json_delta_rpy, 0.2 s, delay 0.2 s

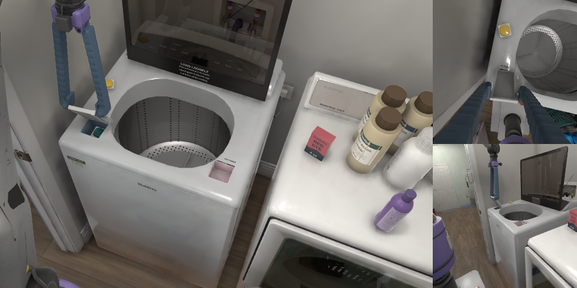R 627 135 105, -14 0 -99, -2 -100 0, 81. Camera -91 -329 985, 61 5 -79, 20 -98 9

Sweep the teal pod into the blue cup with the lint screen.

{"arm": {"grip": 0.38}}
